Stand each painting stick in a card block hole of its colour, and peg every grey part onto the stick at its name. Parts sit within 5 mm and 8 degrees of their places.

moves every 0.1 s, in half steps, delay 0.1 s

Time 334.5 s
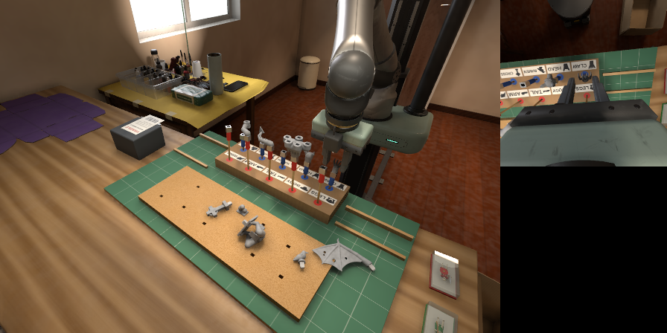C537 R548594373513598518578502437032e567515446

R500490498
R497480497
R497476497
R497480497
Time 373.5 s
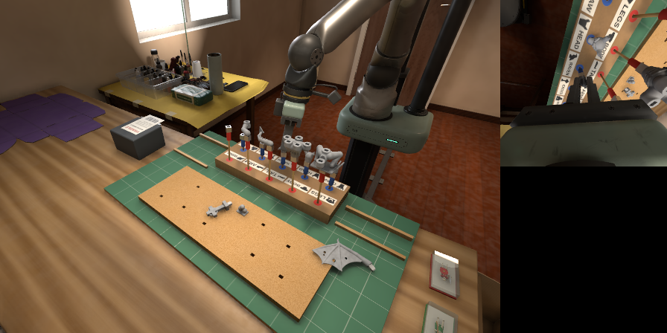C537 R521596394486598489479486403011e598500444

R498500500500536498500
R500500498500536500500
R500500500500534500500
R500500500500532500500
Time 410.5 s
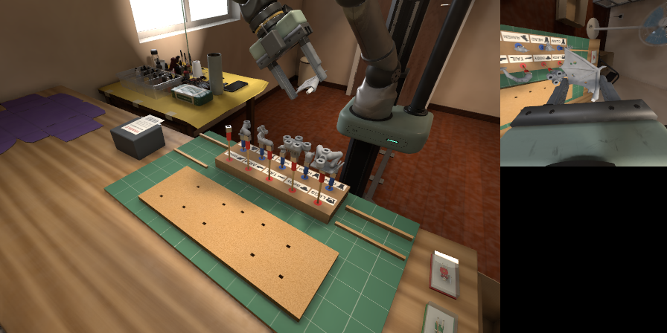C537 R527549378557574463567433468059e563510457

R480496526502528477500
R478496526504526476500
R477498524504526474500
R477500522504526474500
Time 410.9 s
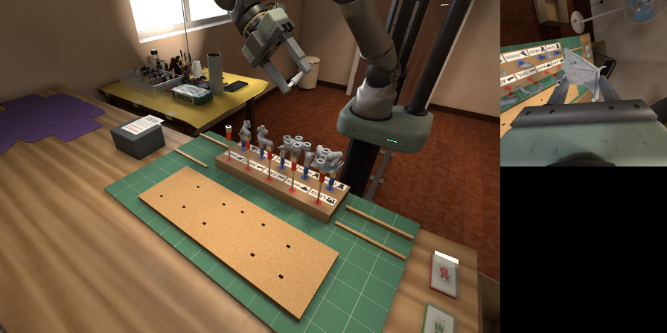C537 R522548384560564453545424454059e561509463

R477502524504526474500
R477502522504524474500
R475502523503524472500
R473504523503524472500
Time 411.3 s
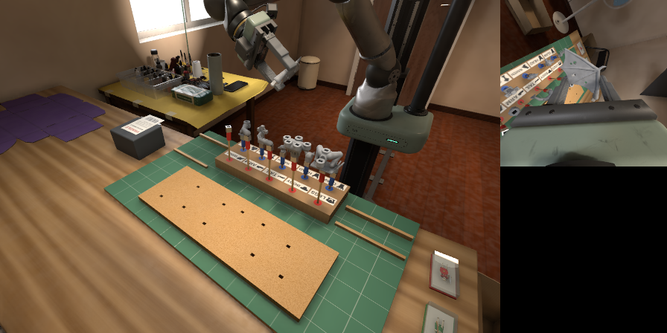C537 R517548389562553442519419445059e559509468

R475506523503524472500
R474508521503524472500
R472508521501522471500
R473510523501522471500
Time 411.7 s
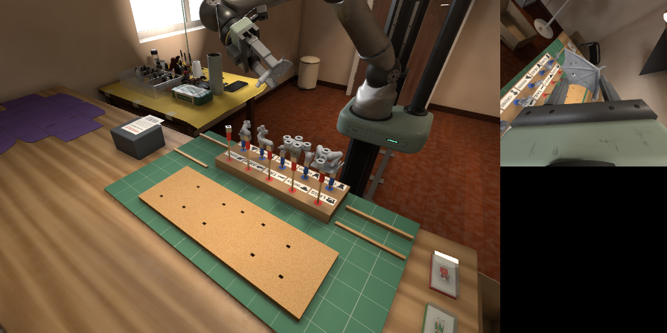C537 R511549394560542432491419442059e556510473

R473510523501522471500
R474510521501520473500
R482508511502512483500
hold
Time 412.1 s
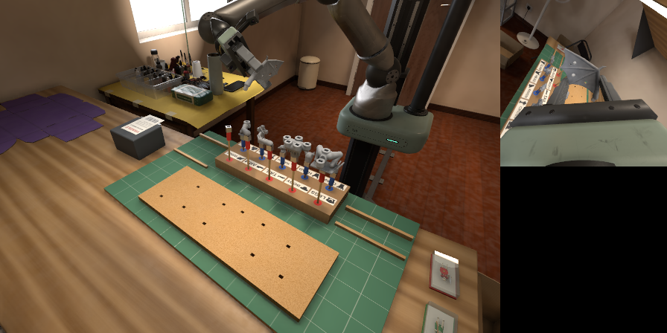C537 R505552399556529423464424446059e553511477

hold
hold
R488506509499508488500
R474512519499518473500
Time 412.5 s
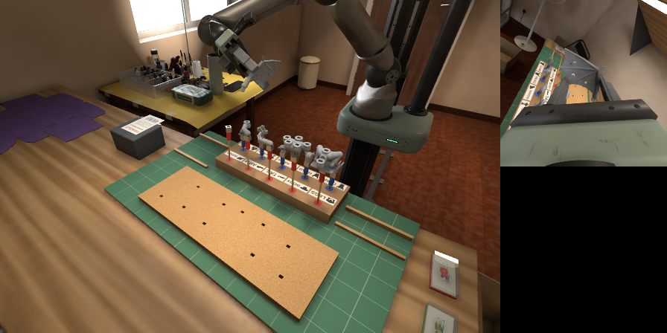C537 R504552400556528422461425446059e553511477

R467520523500520467500
R468522520500518469500
R469526518498518469500e484516508
R469532518499518471500
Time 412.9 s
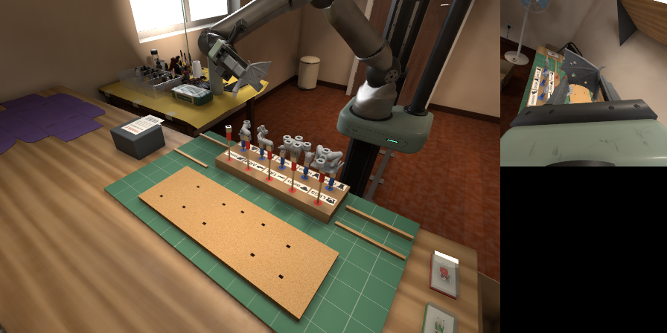C537 R498556404549516415439436453059e550514481

R477546514498512478500
R486560510499508486500
R493562504
R499554502500502498500
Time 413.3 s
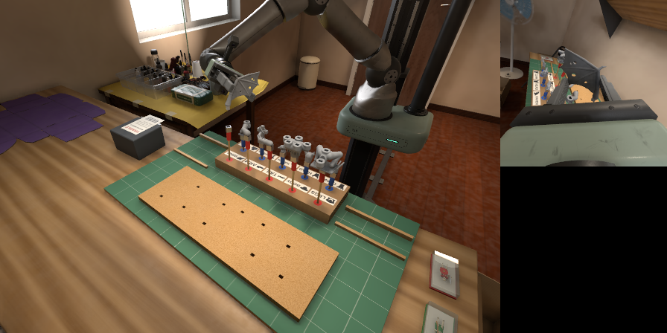C537 R493566407542507410425447461059e545519482

R500538500
R500520500
hold
R500502500
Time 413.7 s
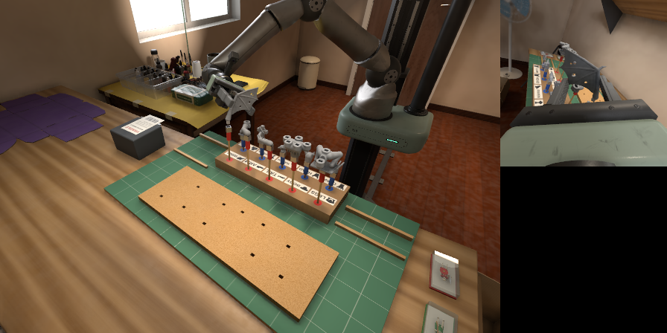C537 R493574407542506409424448461059e542523482

hold
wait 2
R500504500502500501500
R500508500502502501500
R500508500500502502500
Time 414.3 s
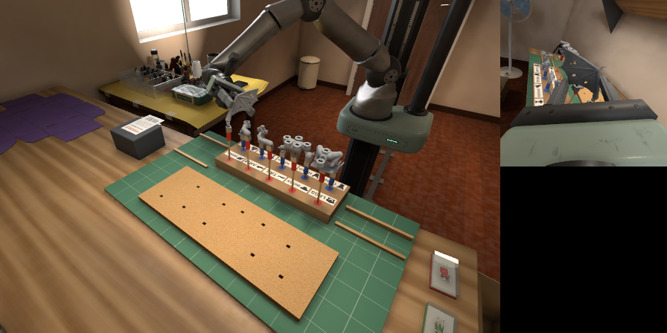C537 R493575407542507409424448461059e542523482

R500510500
R500512500
R500512500
R500510500
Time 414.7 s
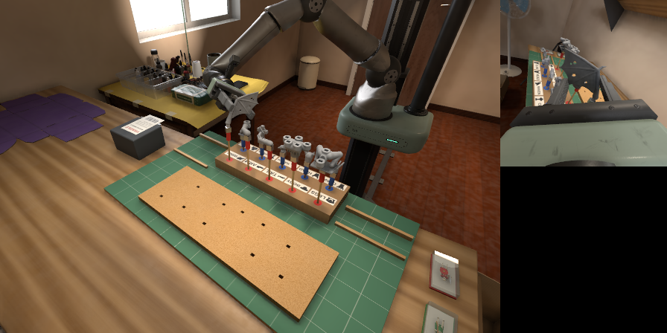C537 R493577407541508409424447461059e542523482

R501508496500502502500
R504506493501506504500
R504504493503508505500
hold
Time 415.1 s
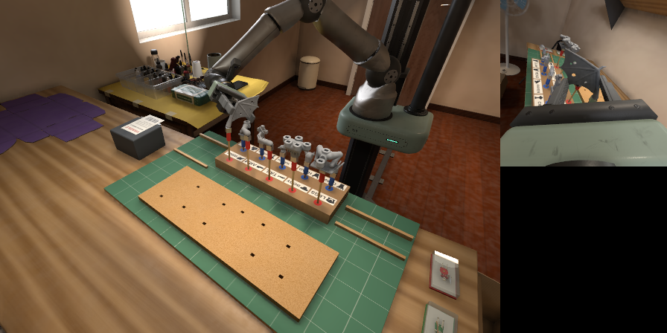C537 R493579406539509408424447463059e542523482

hold
hold
R502500500500500500510
hold
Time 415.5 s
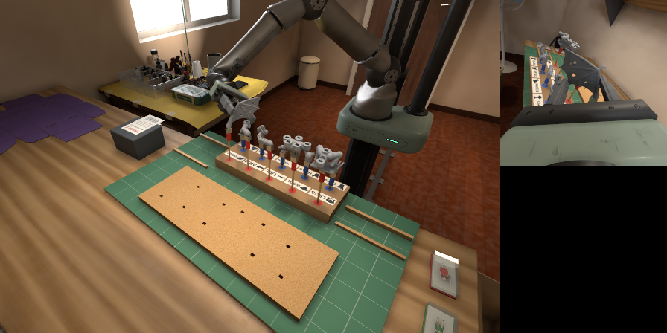C537 R493579406537510408424446464059e543522481

R500500500
hold
R499500502
R497500505
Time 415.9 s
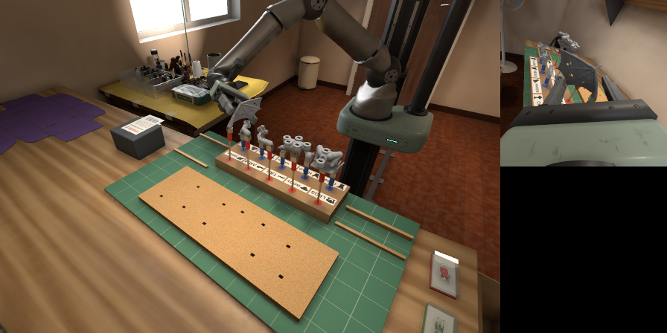C537 R493579406537510408424446464069e543522481

R495498512
R493498520
R491496523
R492498518
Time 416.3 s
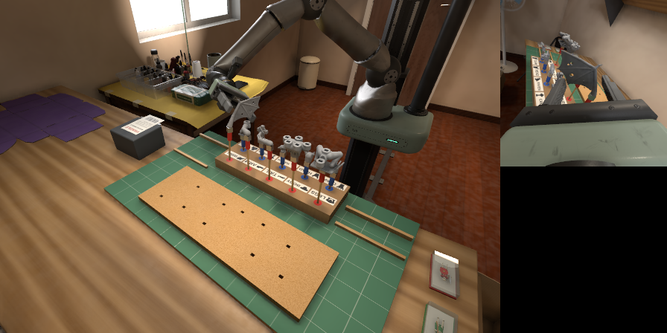C537 R492579409537510408424446464069e543522483

R495498512
hold
hold
hold
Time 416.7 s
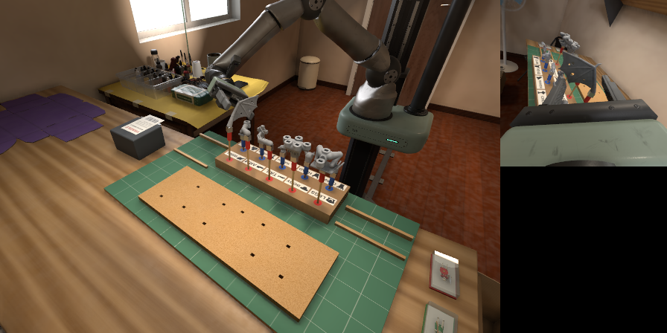C537 R491579411537510408424446464069e543522484

R500484500500500500497
R498466500500500500496
R499448502501500504497
R498440500504500507500
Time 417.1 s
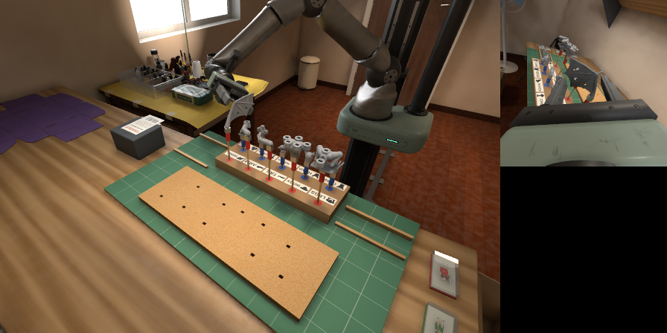C537 R491574412537511408424446464063e544520484

R500450498508498516497
R499470494512496524500
R498486492515494527497
R498494492518492531500
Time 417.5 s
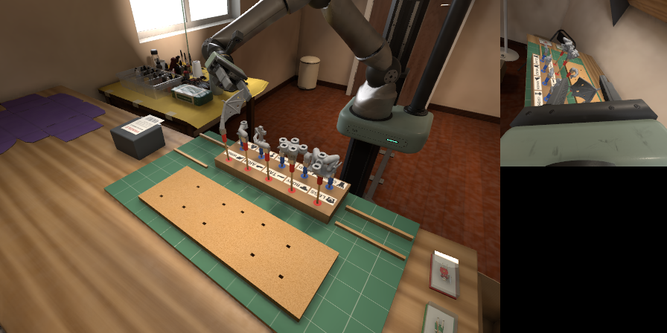C537 R491565411536523410433439458057e549514483

R496498493518492531497
R496500493516492531500
R497500495518490531497
R499500494518488531500
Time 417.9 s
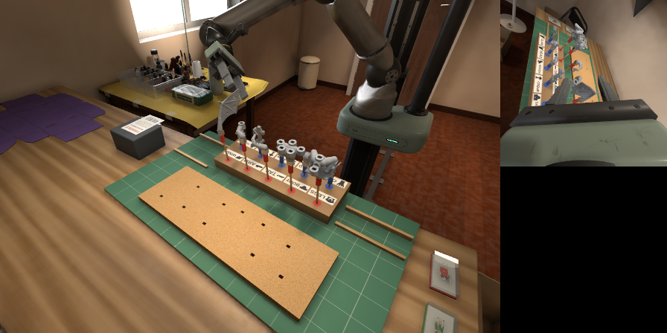C537 R490564410535543416452432445051e553511480

R499500494518486531497
R496502493518486529500
R496500493519486528497
R497500495519484528500
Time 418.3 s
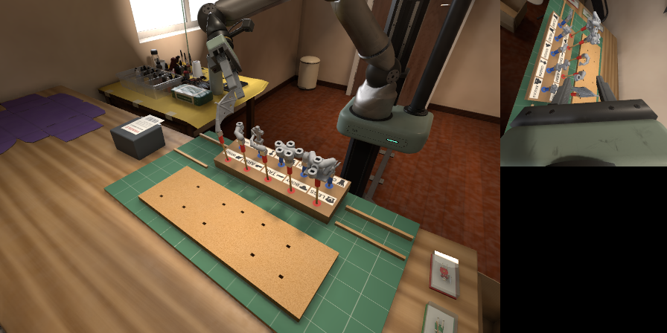C537 R490564408531561427474432431045e556509476

R499500494519482526497
R495502497519482524500
R495502497520482524497
R497500495520480524500
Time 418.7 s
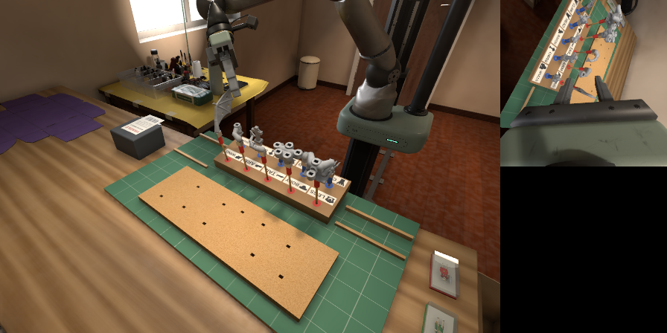C537 R489564408526577442496440420040e558508472

R497500495520480524497
R495502497522480521500
R497502497522478521497
R497502497521476519500
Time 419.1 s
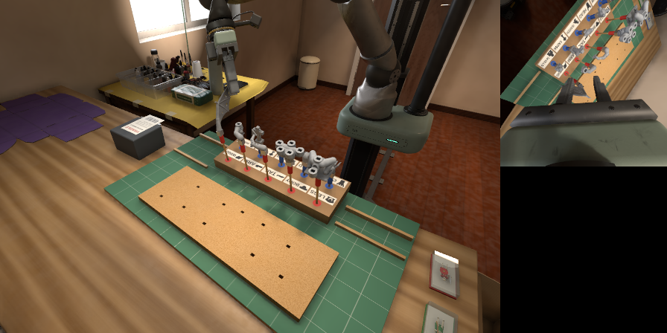C537 R488564407520589459519456412034e560509466

R498502499521478517497
R495502497523478517500
R497502497525476516497
R497502497524476514500
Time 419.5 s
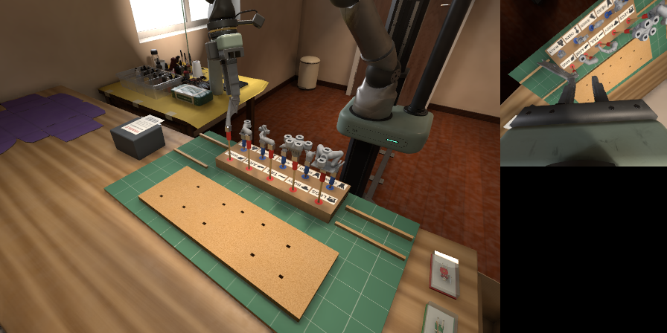C537 R487564406513597478540475412028e561511460

R496504499524476513497
R495506497522476513500
R498512499519480510497
R498516499514486507500
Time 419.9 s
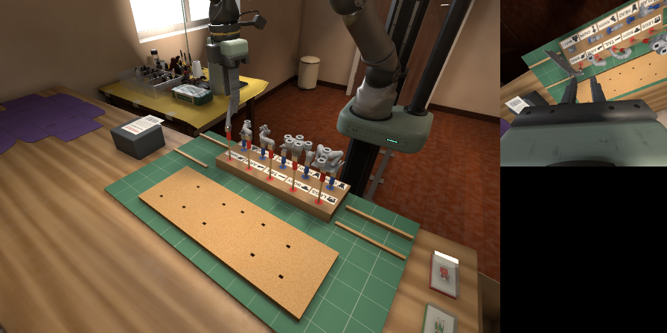C537 R487566405505600497557494418022e561514454

R498516500507494504500
R500514500502498501500
R502508500
hold
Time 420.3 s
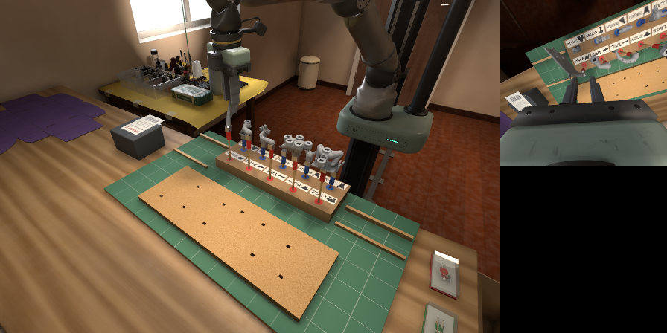C537 R486569406503600502560500420022e562515451

hold
hold
R500508500
R500518502
R502526501
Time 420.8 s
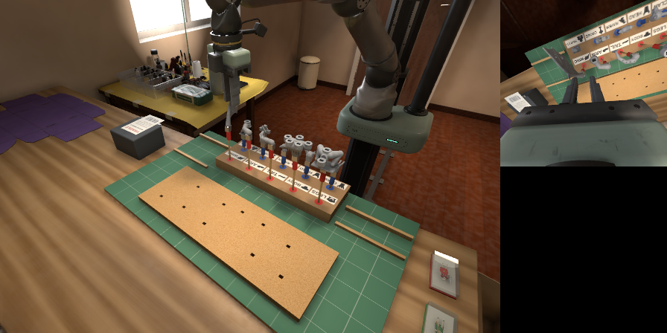C537 R487570406503600502560500420022e562515451

R502532501500498500500
R502534501
R500534502
R500528502
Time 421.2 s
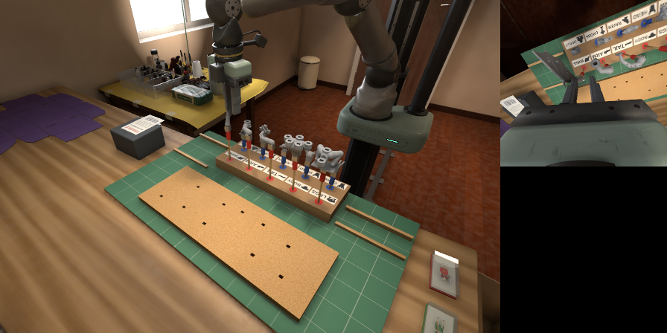C537 R487576406503600502561500421021e563515451

R499522502
hold
hold
R499512502
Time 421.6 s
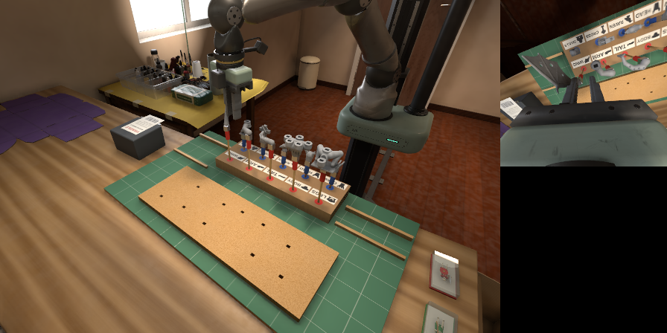C537 R487579406502600502561500421021e563514451

R499512502502502500497
hold
R499510502500500498500
R499508502500500498497
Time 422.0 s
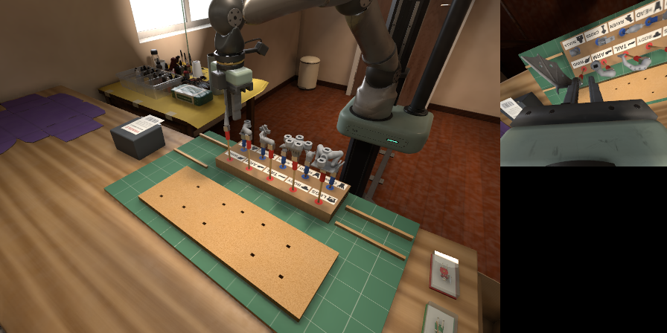C537 R487579406502600503561501421018e563514451

hold
R499506502500500498497
hold
R499504502500500500497
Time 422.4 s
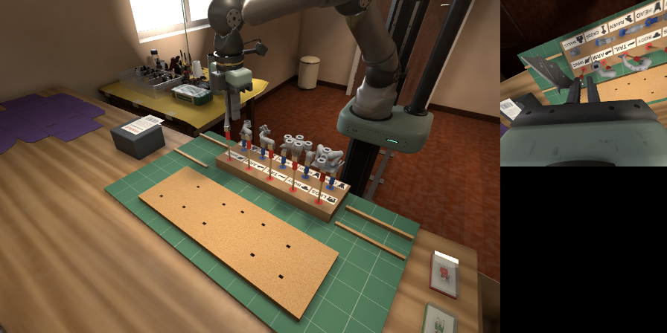C537 R487580406503600502561500421011e563515451

hold
R498502500502500500497
hold
R500500500
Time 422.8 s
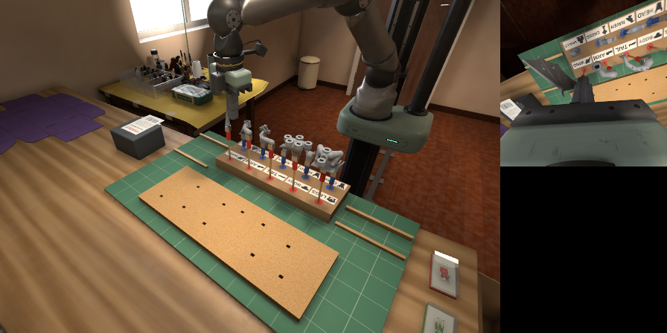C537 R487580406503600503561500421000e563515451

hold
hold
R500500500500500500521
hold
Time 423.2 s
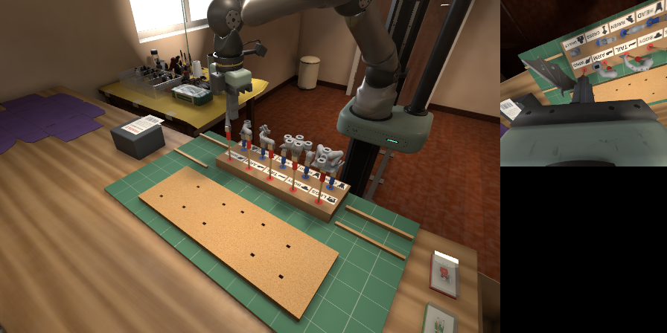C537 R487580406503600503561500421000e563515451

hold
hold
R500498500
R500492500
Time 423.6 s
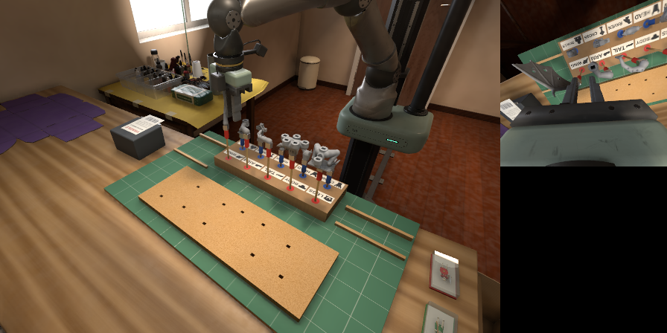C537 R487580406503600503561500421021e563515451

R498480500
R498464499
R498452499
R500458498
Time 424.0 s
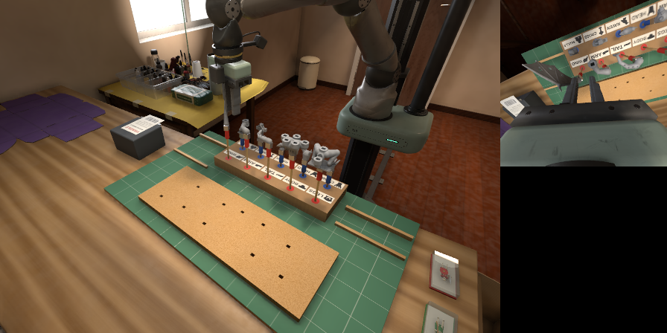C537 R487574406503600503561500421021e562515451

R500472500
R500488500
hold
hold
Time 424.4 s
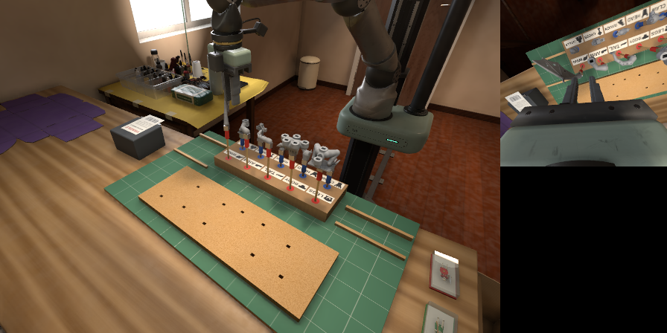C537 R487569406503600503561500421021e562515451

R504494501
R512488507
R532480521
R552476536
R572472550
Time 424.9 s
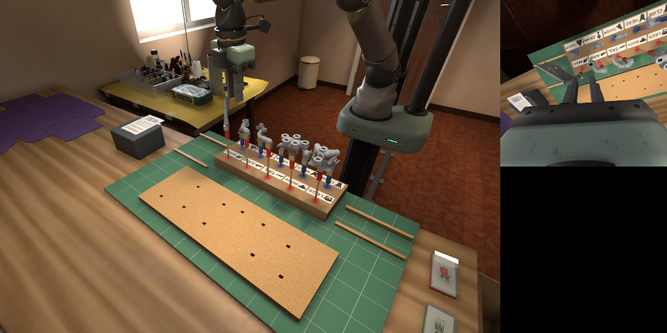C537 R490567408503600503561500421021e566511453

R583476557
R585478557
R577480553
R555484538
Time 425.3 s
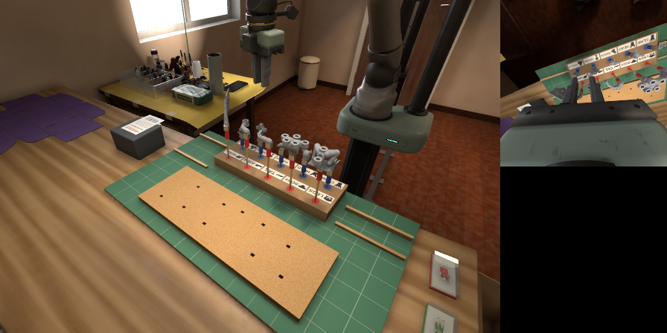C537 R507561419503600502561500421021e583495465

R533490523
R513498509
hold
R500500500
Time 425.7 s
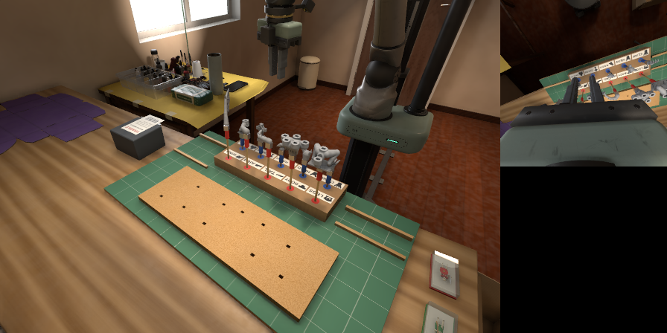C537 R516559425503600503561500421021e591490471

hold
R498500500
R493502496500496500500
R486502493500490500500
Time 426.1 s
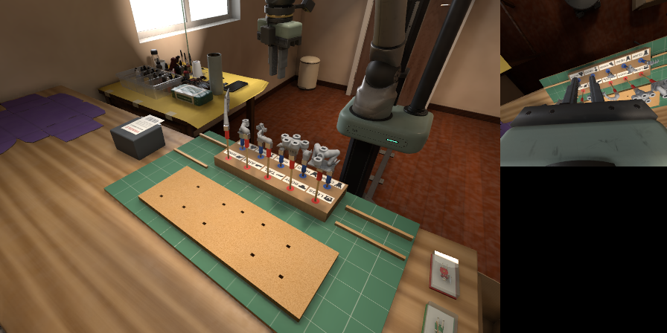C537 R516559425503600503562500421021e591490471

R474504488498480500500
R463508483498474499500
R457510478500470498500
R455510476500466500500
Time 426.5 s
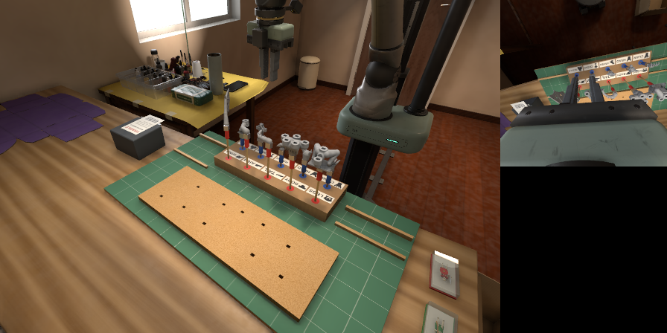C537 R509560422503600502573499432021e586493468

R453508477500464500500
R451508479500466498500
R453510479498466499500
R455510478498466500500
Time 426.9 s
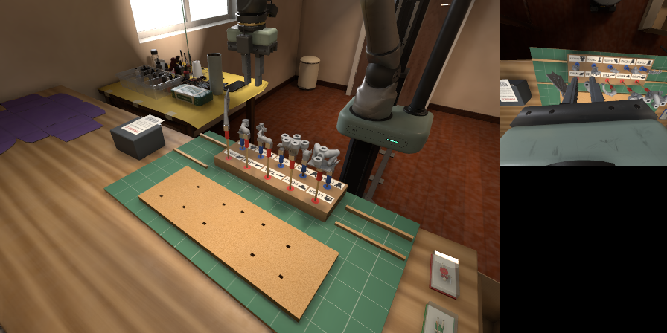C537 R499562417503600503589498454021e575500462

R453508477498466500500
R453508477500466500500
R453510479500466500500
R457512478498468499500
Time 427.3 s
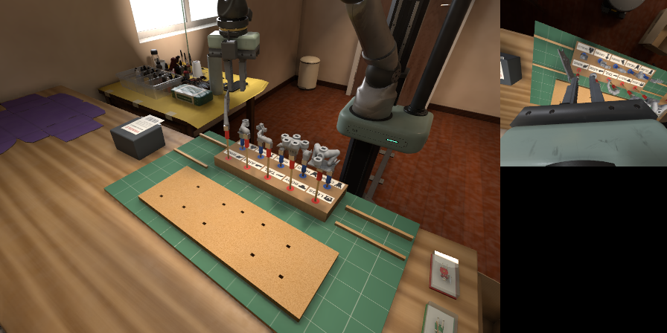C537 R488564412503600503598498479021e565508458

R465518484498476499500
R477522489500482500500
R490518492
R495512497
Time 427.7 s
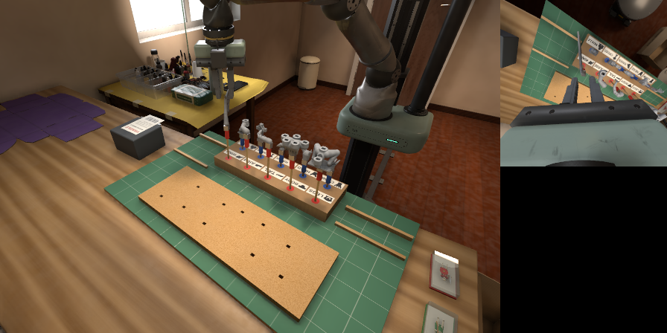C537 R482568409503600503600497496021e557518455

R498506500500500500500
hold
hold
hold
R502508501
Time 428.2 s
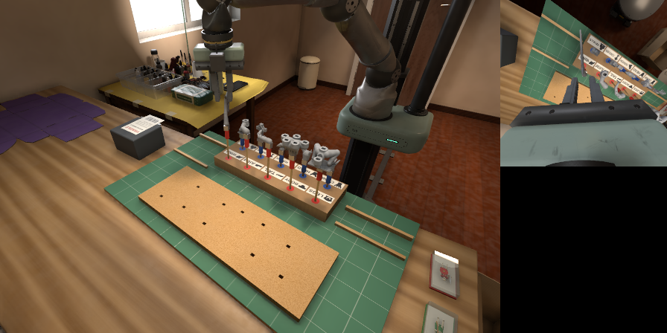C537 R481569409503600503600497496021e556519454

R502518501
R500526502
R500532500
R500534502
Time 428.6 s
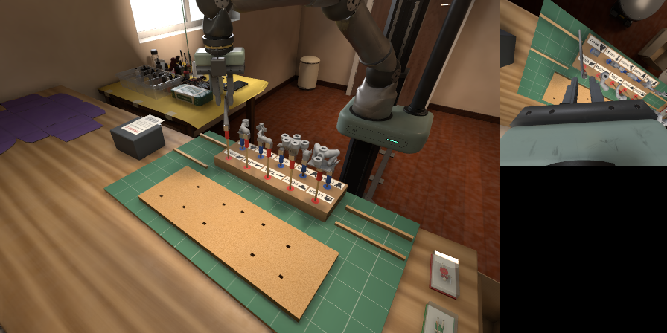C537 R482573409503600503600497496021e557518455

R502532501
R500524500
R500514500
R500508500
